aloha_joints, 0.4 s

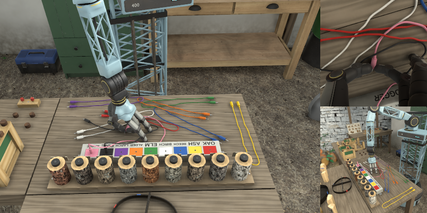R joints 35 65 11 112 123 -6 150, 563 -214 808, 4 7 -100, 55 83 8, 4, tips 0 -16 158, 30 102 173, 0 11 160, -30 100 174. Torso joints 718. Camera 1418 -291 1751, -70 19 -69, 28 96 -1
[0.617, 1.126, 0.193, 1.959, 2.144, -0.110, 2.615, 0.02, 0.000, -0.016, 0.158, 0.030, 0.102, 0.173, 0.000, 0.011, 0.160, -0.030, 0.100, 0.174, 0.718]

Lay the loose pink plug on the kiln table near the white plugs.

[0.824, 1.103, 0.294, 1.929, 2.181, -0.237, 2.416, 0.00, 0.000, 0.004, 0.144, 0.030, 0.096, 0.176, 0.000, -0.021, 0.136, -0.030, 0.095, 0.176, 0.718]
